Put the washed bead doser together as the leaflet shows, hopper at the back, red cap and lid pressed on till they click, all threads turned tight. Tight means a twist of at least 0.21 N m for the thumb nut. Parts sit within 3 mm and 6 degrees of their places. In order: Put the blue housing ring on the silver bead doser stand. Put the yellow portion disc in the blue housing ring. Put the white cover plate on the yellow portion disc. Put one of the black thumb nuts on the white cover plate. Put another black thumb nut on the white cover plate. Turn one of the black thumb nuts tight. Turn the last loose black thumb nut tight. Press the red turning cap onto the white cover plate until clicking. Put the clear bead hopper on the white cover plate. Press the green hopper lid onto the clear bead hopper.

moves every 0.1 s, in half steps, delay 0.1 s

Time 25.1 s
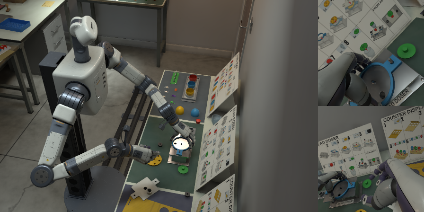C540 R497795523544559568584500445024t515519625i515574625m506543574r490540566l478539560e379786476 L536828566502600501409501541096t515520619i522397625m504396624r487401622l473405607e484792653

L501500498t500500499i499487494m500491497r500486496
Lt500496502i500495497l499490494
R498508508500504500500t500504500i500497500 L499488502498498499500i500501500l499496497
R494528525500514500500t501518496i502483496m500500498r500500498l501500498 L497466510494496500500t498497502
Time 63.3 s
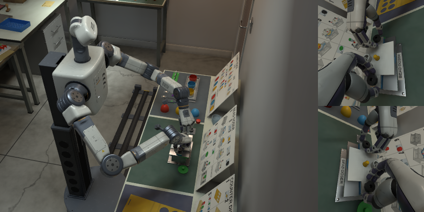C540 R532822550500600499548501588032t515523624i524570625m506570625r490541561l479540556e456775485 L538822584499600500452499588031t514477624i524430625m506430625r490459560l478460555e486785675

R502498501502394501500r500500502l500500502 L501500498501392498500r500501505l501501504
R502496501502388501500 L503500499501388498500
R501498503502386501500 L503498499501386498500
R501498503499388502500t500502500i500498500m500498500r500499503l501499502 L501498498503388499500t500498500i500502500m500503500
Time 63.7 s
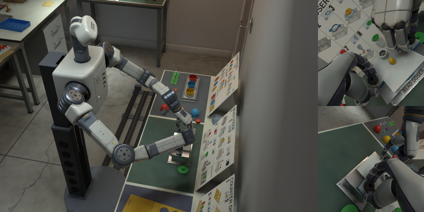C540 R532821550501600500482500598032t515523624i524570625m506570625r490541563l478540558e466771495 L539821584499600500407499537032t515477624i524430625m506429626r490460566l479461559e482792667

R500498500499452502500t500512500i500488500m500488500e535474541 L500498500503450499500t500488500i500512500m500512500
R500496500497540501500 L500498500503538499500t500496499i500502500m500503499e507488536
R497500495498598499500t500502499i500500499m500500499r500500499 L499498502503596499500t500499500i500502500m500502499
R499500497500614500500t503505497i499501498m500502498r500500497l500500498 L498498499501614498500t500497499i499503499m500502499
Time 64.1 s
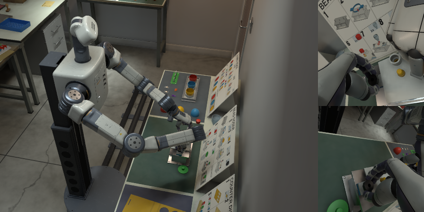C540 R533821550500600500452500588020t514528625i524564626m506563626r490540566l479539560e473767502 L539821584499600500400499506021t516472625i524435626m506436626r490460566l479461559e481795659

R499500497500614500500t504510496i499499498m500500497 L499500497498614499500t500492499i499507499m500506499r500500499l500500499
R499498502500608500500t504509497r500500497l501500497 L500500500497610501500t500488497i499509498m500508498r500500497l500500497
R499498504503604499500t503509498i499495499m500496499r500500497l501501497e434538462 L497500501497606501500t501488497l501500497
R498496506503602497500r500500497e437568499 L498500499498602499500r500500497e544438514
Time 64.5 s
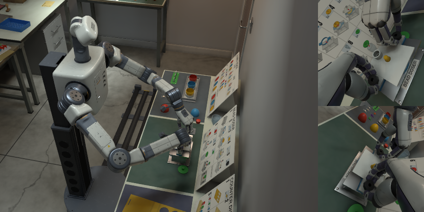C540 R533822550499600499530502595021t514529623i524566625m506566624r490540563l479539558e458774486 L539821584500600501436499576020t515471624i524435626m506436625r490460565l479461558e485786674

R499496504501602498500r500500497l500500498e447574521 L498500499498600499500r500500497l501499498e552430495
R499498504501602498500r500500497l500500498 L499500502497600501500t501488497l500500498
R499498502501602498500l500500498 L499500502499600502500r500500497l500500498
R501496504499608497500r500501497l500501498 L498500499500606500500r500500497l500500498
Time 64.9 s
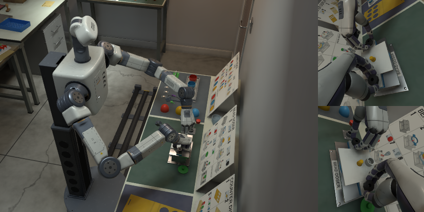C540 R532822550499600500586501551021t514529624i523565625m506565624r490540560l479539555e448787488 L539821584500600500503500600020t516471624i524436626m506437625r490460561l479460555e494774673

R501498503498612499500 L498500499500610500500
R501496503499616497500 L498500499498614499500
R501496503499606497500t502508498i500497499l500501499 L498500499500606500500t500491497i499505498m500505498r500499499l500499499
R503496503499534497500t501503500i500499500m500499500l500500499 L499500502502532501500t500496499i500502499m500502499r500499500l500499500e509482465
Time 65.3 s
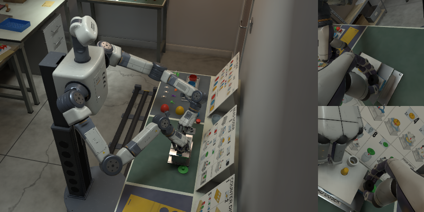C540 R532822550499600500597501475021t514529624i523565625m506564624r490541557l479540552e449796502 L539821584500600500573500568020t515471624i524436626m506437625r490460559l479460553e501768653

R503496503498448499500t500499500i500501500m500501500r500500501l500500501 L499500502502446501500t500501500i500499500m500499500r500500501l500500501
R501496503498398499500t501497500i500503500m500503500l500499501 L499500502500396500500t500502500i500497500m500496500l500501501
R499498502501386498500i500503500m500504500 L499500502500386500500t501504500i500495500m500495500e466534615
R500498500503388499500i500502500m500502500 L501500503500388500500t501504500i500494500m500494500r500500502l500500502
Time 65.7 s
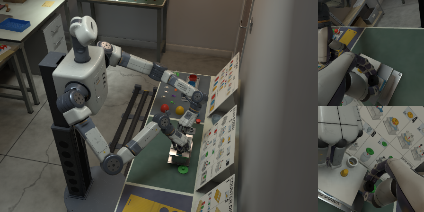C540 R532822550499600499600501491024t515527624i523566625m506566625r491541558l478540553e448795499 L539821584500600500561500580024t514474625i524435625m506435625r491460559l479460553e500770658

R501498496503394499500t500499500m500502500r500500501l501500501 L500498500498392499500t500502500m500495500r500500504l500500504
R503498499503394499500t500499500i500501500r500499504l501499504 L499498497498392499500m500497500e453546556
R502498501503394499500t500498500m500502500e540430467 L499498497498394499500m501500500r500500504l501501504e439578520
R503496499503396499500i500502501m500501501r500499503l500500503e554428483 L503498499499394497500i500501500m500501500l500500502e442578496
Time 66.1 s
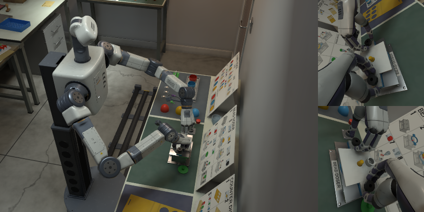C540 R532822551500600499569501572029t514525624i523569625m506569625r491540560l479539555e452781485 L538822584499600501477499597033t515477624i524429625m506428625r491460563l478461557e489781675

R504496493502398501500r500500502l500500503 L504498499499394497500m500501500l500500502
R503498499502396501500r500500502l500500502 L503498499501392498500r499500501l500500501
R502498501502390501500r500500502l500500502 L503498499501388498500
R501498503502386501500t501500501r500500502 L503496499501386496500
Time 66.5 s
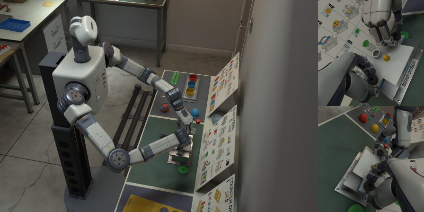C540 R532822550501600499501501600031t514524624i523571626m506570625r491540564l479539558e465773493 L538822584498600500416498554032t515477624i524430625m506429625r490460565l478461559e482792668

R501498503499384502500 L503496499501384496500
R500498500499418502500t500508501i500489500m500490500r499500502 L501496498501416496500t500490500i500510500m500510500e499514430
R500498500499506502500t500503500i500497500m500498500 L501498498501502498500t500497500i499502500m500502500
R499500497498580499500t500507499i500495499m500496499r500501500l500500499e449526429 L502496501501578498500t500498500i499503500m500502500
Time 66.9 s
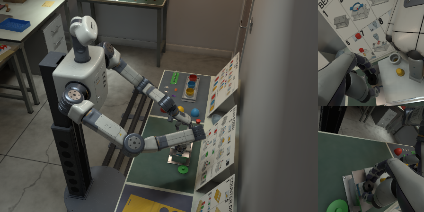C540 R532821550500600501441499581024t515527625i524566626m506565626r490540566l479539559e474768504 L539822584499600500400499493023t515473625i524434626m506434626r490460566l478461560e481795657

R499500497498610499500t501511497i499495498m500496498r500500497l501500497 L498498499501610498500t500498499i499502499m500501499
R498498499500614500500t502513497i499493498m500493498 L498496499498614499500t500493498i500506499m500505499r500500499l500500499
R500500500502612501500t502511497r500500497 L500498500496612499500t500489497i500508498m500507498r500500497l501500497
R499500502503606499500r500500497l501500498e434530452 L500498500496606499500t500489497i499509498m500507498
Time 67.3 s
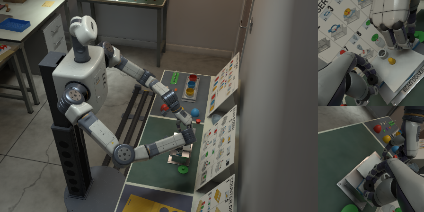C540 R532822550500600499513501599020t514529624i524565625m506565625r490540563l479539557e459774488 L539822584499600501423498564022t516471624i524434626m506435625r490460565l478461559e484787673

R499498504501604498500l501500498e438556484 L500496500496604499500r500500497l501499497e540442521
R499498502501600498500r500500497l500500498e444576518 L500496500497602501500r500500497l501499497e551428504
R501498503501600498500r500500497l500500498 L500496500497600501500t501489497i499507498e548440480
R500498500501602498500 L500496500497600501500r500499497l500500498
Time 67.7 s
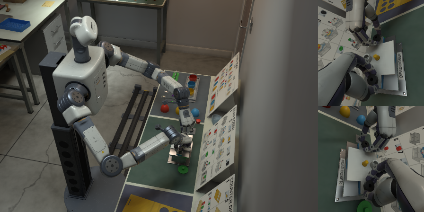C540 R532822550499600500577501564020t514529624i524564625m506564625r490540560l479539554e448787488 L539822584500600501487499599020t515471624i524435626m506435625r490460561l479460555e493774674

R499498502498604499500t503511497r500501498l500501498e490548551 L500498500498602499500
R501498503498608499500 L500498500498608499500r500499497l500500498
R501498503498614499500 L500498500498614499500t501491498i499506498m500505498l500499498
R502498501498616499500r500501498l500501499 L498498499500616500500r500499498
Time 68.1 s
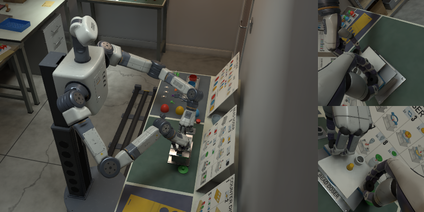C540 R532822550499600501600501504020t514529624i524564625m506564625r490540558l479540552e446794496 L539822584500600500550500587020t515471624i524435626m506435625r490459559l479460553e499771662

R501498503498590499500 L498498499500590500500t501492499i499505499l500499499
R499498502498548499500 L498496499500546500500t501490498i499505499r500499499l500499499
Rt503512497i500496499r499502499l500501499 Lt501488497i499505499r500499499
L500498500503502499500t500487496
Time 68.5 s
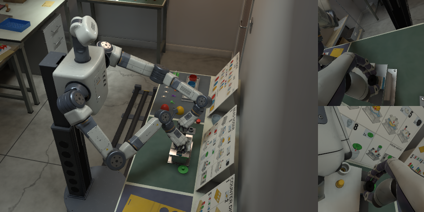C540 R532822550500600501583500445020t514528624i523563625m506564625r490541556l478541551e450799512 L539822584500600499591501542021t516472625i524436625m506437625r490458557l478459552e503765643

Lr500499499
hold
R501498503500492500500t502509498i499497499m500496498 L498498499500492500500t500492498i499504499m500503499
R501498503500454500500t501503500i500499500m500499500 L498500499500454500500t500497500i500501500m500501500e495516555
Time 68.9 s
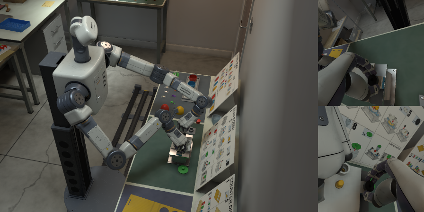C540 R532822550500600500583500445020t514528624i524563625m506564625r490543556l478542551e450799512 L539822584500600500591500541020t516471624i524436626m506436625r490457556l478458551e503764643

R500498500500412500500t500499500i500501500m500501500e478478417 L500500500500412500500t500501500i500499500m500499500
R500498500500390500500t500497500i500504500m500503500 L499498502500390500500t500503500i500497500m500496500
R500498500500386500500t499496500i500505500m500505500 L499500502500386500500t500504500i500495500m500495500
R499500497502388501500 L499500502498388499500t500504500i500494500m500495500r500501502l501502504
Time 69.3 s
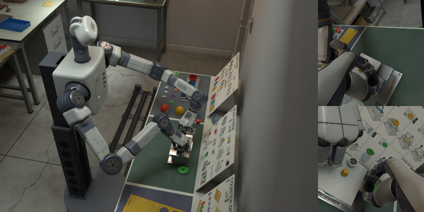C540 R532821550500600499600500504026t515525625i524566625m506566625r490543556l478542551e447793495 L539821584500600501550499587025t516474625i524434626m506433625r490457556l478458551e498771664

R499500497502392501500i500503500m500503500r500499502l500499501 L500500500498392499500t499502500i500496500r500502506l500501503
R499500497503396499500r501497503l501497503 L501500498498396499500r500502505l501502506e454544553
R500498500503400499500t501500500r500498506l500499504e536442474 L500500500498400499500r500503504e447566521
R501500498502398501500r500499504l500499503e554430483 L500500500500398500500r500502503l501501504
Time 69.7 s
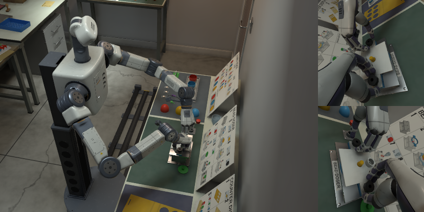C540 R532821550500600499575501566031t514523625i524569625m506570625r490541557l478541552e449786488 L539821584499600501485499599032t515477625i524429626m506430625r490459560l478460555e492776675

R503498497502396501500l501499506 L502500501501396498500r500500502l500500502e464550487
R503500497501394503500r500500502 L503502499501394498500r500500502l500500502
R500500500501390503500r500500502 L502502501501390498500
R500498500502388501500r500500502 L502500501503386499500r500500502
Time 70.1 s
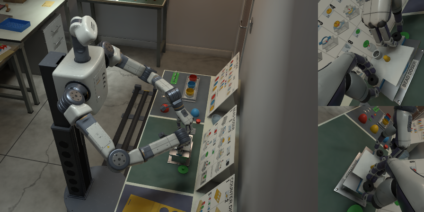C540 R532821550500600499500501600032t515523625i524570625m506570625r490540562l479539559e465773494 L539821584499600499416500554033t515477625i524429626m506429625r490461564l479461559e483790669

R500498500500386500500r500500502 L502500501503384499500
R500498500499418502500t500510500i500491500m500490500r500500503 L501500498503418499500t500490500i500511500m500510500r500499502
R500498500499504502500t500504499i500499500m500499499r500500502 L498500499503504499500t500496500i500502500m500501500r500499501e505496504
R498502499497578501500t500508498i499497499m500496498r500500499l500501499e450526432 L497502501503578499500t500492498i499505499m500504499r500499499l500500498
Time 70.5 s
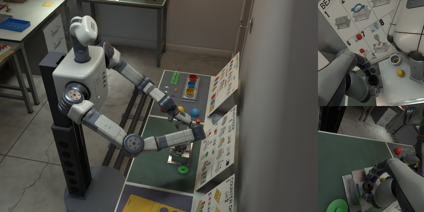C540 R533821550501600501441500581028t515525625i524568625m506568626r490540565l479539559e475767506 L539821584500600498400500493029t515475625i524431626m506431625r490461566l479461560e481796656

R496500499499610502500t501511497i499496499m500497498r500500497l500500497 L499500502503610499500t501489497i499504498m500504498r500500497l501500497
R497498501502614501500i499494499m500495499l501500497 L500498500500614500500t501489497
R499500502502610501500t503510498r500500497l501500497 L502498501500612500500r500500497l501499497
R497500501501606498500t503510498m500496499r500500497e432532455 L499498502498608499500i499505499r500500497
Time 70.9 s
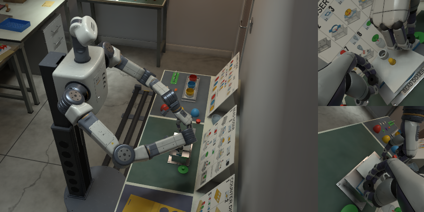C540 R533821550500600499504501600021t514529624i524566625m506565624r490540563l479539557e462774491 L539822584500600501417499556021t516471624i524435625m506434625r491460564l479461557e484789671

R497500503501602498500l500500498e435558488 L500498500498604499500t499490498l500500498e536444518
R499500504501600498500r500500497l500500498e441578521 L500498500497602501500r499500497l500500498e548432501
R499500504500602500500t503511497l500501498 L502498501497600501500m500505498l500500498
R499500502500602500500e473554538 L502498501498598499500t501489497i500504499r500499497l500499498e539466451
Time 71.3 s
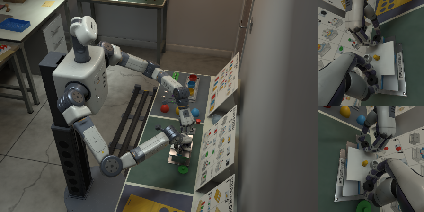C540 R532821550500600500576501565020t513529624i524565625m506564624r490540559l479539554e448787489 L539822584500600501487499599021t515471624i523435625m506434625r490460560l479460554e493774674

R501500503501606498500t504511497r500501498l500501498 L501500498498604499500
R501500504501610498500 L501500498500610500500
R501500503498612499500 L501500498499612502500r500499498l500499498
R501500503498616499500r499501499l500501499e532530598 L499500497499616502500
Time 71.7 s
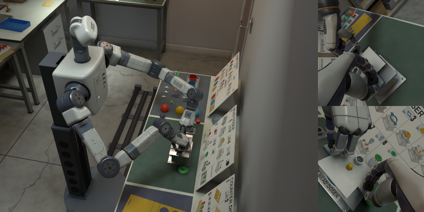C540 R532821550500600501600500503020t514529624i524565625m506564624r490541558l479540552e446795497 L539822584501600500550500586020t516471624i524435625m506435625r491459558l479459552e499770662

R503498503498568499500t502505499i500498500m500498500r500501500e526506550 L498498499499566502500t500495498i500502499m500502499r500499500l500500499
R503498503498478499500t499500500i500501500m500501500r500500501l500500501 L498498499502476501500t500499500i500499500m500499500r500501501l500501501
R501500503498412499500t500498500i500503500m500502500r500499501l500499501 L498500499504412501500t499502500i500498500m500497500e479530594
R499500502500388500500t500497500i500505500m500505500 L497500501502390501500t500503500i500495500m500495500
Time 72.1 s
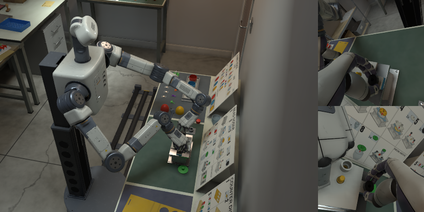C540 R532821550500600500594500465022t514527624i524565625m506564625r490542557l478541551e449798506 L539822584500600499579500561022t516472624i524435625m506434625r491459557l478459551e502767650

R500500500500388500500 L499500502500388500500t501503500
R501498498500392500500i500502500 L500500500500392500500m500499500
R501498498502398501500t501498500r500500502l501500502 L498500499498398499500t500502500m500500501r500500503l501501503
R501498498502398501500m500501500r500500504 L496500499498398499500r500501504e455546542
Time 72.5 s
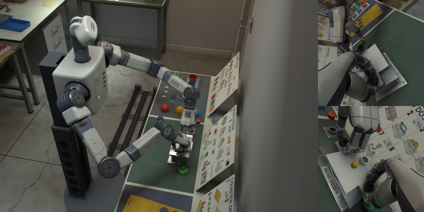C540 R532821550500600499591501542029t514525624i524570625m506569625r490541558l478540552e447789490 L539821584500600501513499599030t516475624i524430625m506430625r491460558l478460552e496773671

R501500498503396499500r500499504l501499505e541452490 L498502499498396499500t499501500e443578509
R503500499503396499500r500498503 L502502501500394500500t499501500r499499504l500500504e447576487
R503500499502396501500i500501500r500499503l500499504 L504500501501394498500r499499504l500500504
R502500501501390503500l500500502 L503500499501390498500
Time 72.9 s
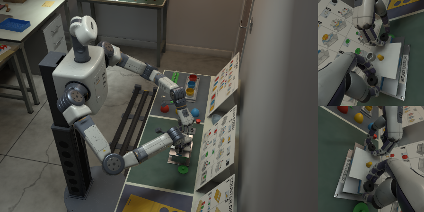C540 R532821550501600499539501592031t514523624i524570625m506570625r490539562l479539557e455780488 L538822584499600500443499582031t515476624i524430625m506430626r490460562l479461556e486785675

R501498503501386503500l500500502 L502500501503386499500r500500502l500500502
R501498503502386501500r500501501e582448579 L502500501503386499500
R500498500500390500500t501504500i500497500m500497500r500501502 L500500500503390499500t500496500i500502500m500504499r500500501
R501498498498460499500t501512500i500488500m500489500 L500500500503460499500t500488500i500511500m500511499
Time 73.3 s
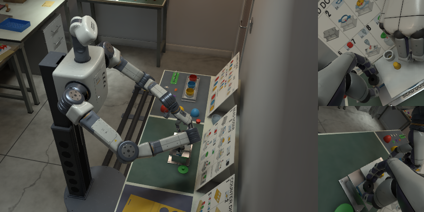C540 R532822550500600501460500592032t514523624i524571625m506570625r490539564l479539559e470771501 L539821584499600499401500515031t515477624i524430625m506430626r490460565l478461559e481794662

R500500500497548501500 L498502499503546499500m500511500
R499502497499602502500t500502500i500500499m500501500e434538418 L499500502503600499500t500499500i499499500m500500499
R499502497499614502500t502506497i499500498m500502498r500500498l500500498 L497502501500614500500t500494497i499497499m500500498r500500498l501500498
R498502499500612500500t503511496i499499498m499499498r500500497l501500497 L499502502500612500500t500490496i499500498m500503497r500500497
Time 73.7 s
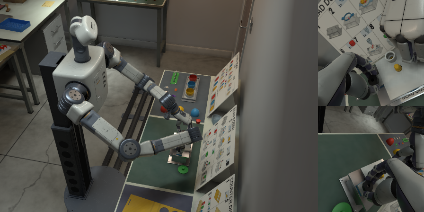C540 R532821550500600500483501599022t513528625i524565625m507565625r490540566l479539560e464774494 L539821584500600500408500538022t516472625i524434626m506434626r490460566l478461559e482791669

R497500501503610499500t504509497i499497499 L501500503500608500500t499492497l501500497
R497498503503606499500t503510498i499495499m500495499r500500497l501501497e431548472 L502498501498604499500t499491498i499505499m500507498r500500497
R499500504502602501500t503509498r500500497e442554496 L501498498497604501500r500500497l501500498e546434513
R501500504500600500500l500500498 L500498500497600501500l500500498e552428494
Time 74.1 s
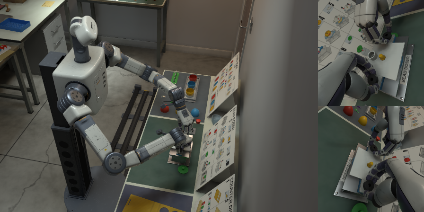C540 R532821550500600500549501587021t514530624i524566625m506565625r490540563l479539556e453780486 L539822584500600501452499588021t516470624i523434624m506434625r490460563l479461557e486784675

R499498502501602498500t504510498r500500497l500500498 L502498501498600499500t499490497i500502499r500500497l500500498
R499498504501604498500l500500498e482548538 L502500501498602499500
R501500504499606497500 L500500500499606502500r500499497l500499498
R501500504498612499500r500501498l500501498 L501500498499612502500
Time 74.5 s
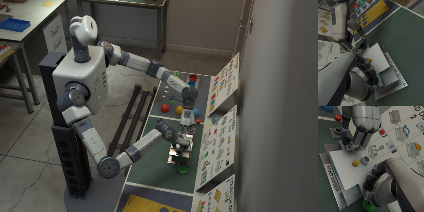C540 R532822550499600500597501524021t514529624i524565625m507564625r490540559l479540553e447792493 L539822584501600500532500595021t516471624i523435624m506435625r490460559l479461554e498772665

R503498503500618500500 L501500498500616500500
R503498503499602497500t502508498i499497499m500498499 L499498497500600500500t499493498i500502500m500504499l500500499
R501498503499524497500t501503499i500499500m500499500r500500501l500499501 L499498497502522501500t499498500i500501500m500501500l501500500
R501498503498440499500t500499500i500502500m500501500r500499501e488480446 L498500499502440501500t500501500i500499500m500499500r500500501l500500501e490518564
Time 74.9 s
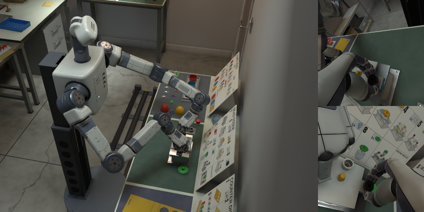C540 R532822550500600501590501457021t514529624i523565625m506564624r490541557l479541552e450798507 L539822584501600499585500553021t516471624i523435624m506435625r490459558l478460553e502766647

R501498503498396499500t501497500i500504500m500503500 L497500501502394501500t499503500i500496500m500496500
R501500503500386500500t500497500i500504500m500505500 L497500501501386503500
R500500500502388501500i500502500 L500500500499388502500i500498500
R501498498503392499500t500498500r500500502l500500501 L500502500498392499500t500501500i500501500m500498500r500501502l500500501
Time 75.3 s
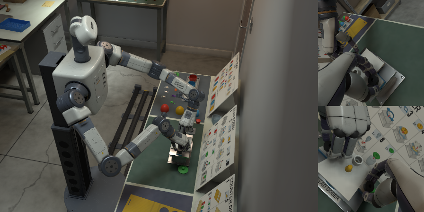C540 R532822551499600499599501514027t514526624i523569625m506567625r491540559l478540553e447792494 L539822584500600501541499591027t516474624i524432624m506432625r490459559l478460553e498771664

R501498498503396499500l501500503 L498502499498396499500t500502500i500500501r500500502l501501504e454546553
R503498499503398499500i500501500m500501500r499501504l501499504e541432469 L496500499500398500500i500499501r500500502e445568522
R503498499502400501500r500501504e553430485 L500500500500398500500r500500502l501501504
R504498495502400501500l500500504 L502500501500396500500i500499500r500500502l500500502e464550487
